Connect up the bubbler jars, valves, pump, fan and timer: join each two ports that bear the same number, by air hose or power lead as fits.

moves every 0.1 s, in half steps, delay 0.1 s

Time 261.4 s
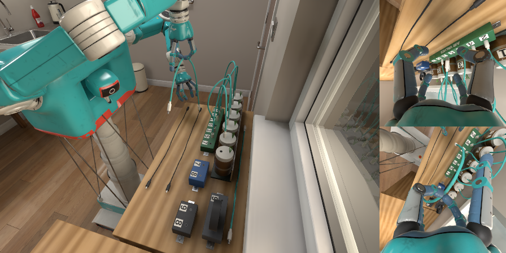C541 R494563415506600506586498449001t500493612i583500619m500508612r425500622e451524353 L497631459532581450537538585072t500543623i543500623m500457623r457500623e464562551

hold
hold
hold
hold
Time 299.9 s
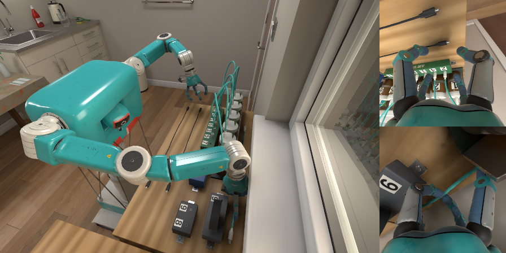C541 R540658335515599495597484481002t500492610i577500622m500507612r415500618e460608331 L510643478529594482481524595072t500543623i543500623m500457623r457500623e462592552

Ri499500500
hold
Ri498500501
hold
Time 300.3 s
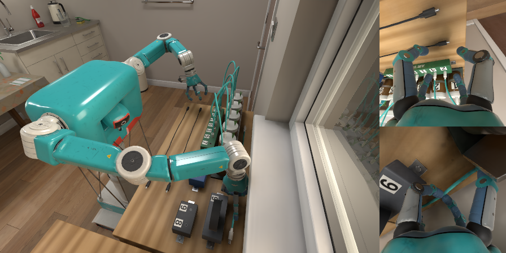C541 R540658335515599495597484481002t500492610i577500621m500507612r415500618e460608331 L510643478529594482481524595072t500543623i543500623m500457623r457500623e462592552

R498488500501502496500
R498478500502506490500
R494464499505510485500e481496440
R489450502506512483500e477494437
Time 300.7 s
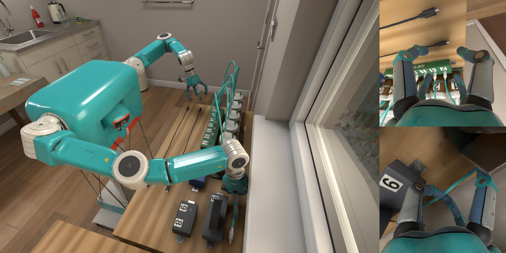C541 R539654335521598497595479477002t500492610i576500622m500507612r415500618e457608323 L510643478529594482481524595072t500543623i543500623m500457623r457500623e462591552

R485438505503512486500e478490450
R480434508502512490500e482486461
R478432505500512492500
R475432503499512494500
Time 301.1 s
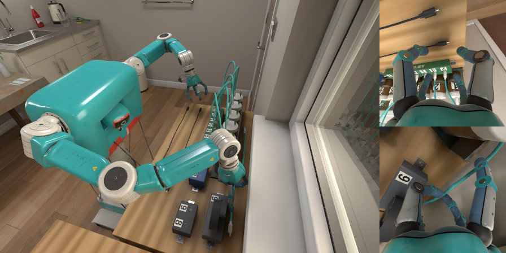C541 R535641337529596496590471468002t500492610i575500622m500507612r415500618e453605314 L510643478529594482481524595072t500543623i543500623m500457623r457500623e462592552

R475432501497512495500
R478432499497512495500
R482432500498508498500
R484430498500506498500
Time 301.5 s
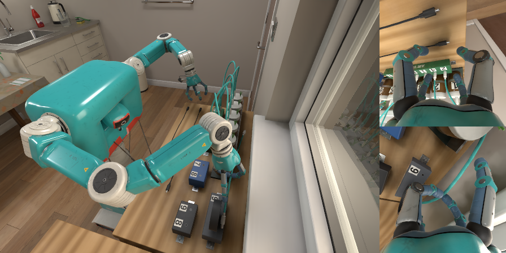C541 R531627336532594492586467462002t500492610i575500622m500507612r415500618e452599311 L510643478529594482481524595072t500543623i543500623m500457623r457500623e462592552

R488428499
R490428498500500500500
R488426491500496500500
R482424482498496500500
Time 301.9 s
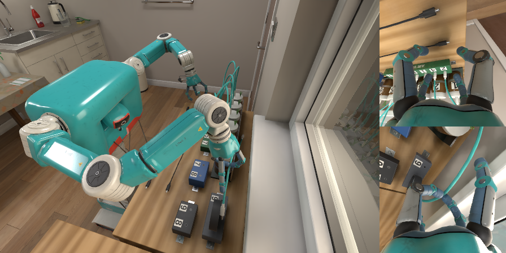C541 R528612336533594492586467462001t500492610i575500622m500507612r415500618e451592311 L510643478529594482481524595072t500543623i543500623m500457623r457500623e462591552

R477422474496496499500e487456487
R475420474495494497500e485452486
R476418472495494497500
R474420470497494497500e478450487
